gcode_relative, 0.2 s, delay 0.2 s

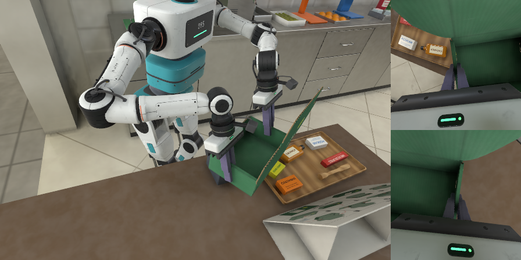R 491 -360 918, 31 -4 -95, -14 -99 -1, 9. L 531 -119 950, 30 -3 -95, -14 -99 -1, 9. Base. Camera 594 -817 1502, -35 66 -67, 85 51 6

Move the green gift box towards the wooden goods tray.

T1 G91 G1 X0.0 Y0.0 Z0.0 A0.0 B0.0 C0.0 S0.0
T2 G91 G1 X0.0 Y0.0 Z0.0 A0.0 B0.0 C0.0 S0.0
M100 (base) 34.4 -1.8 -5.7
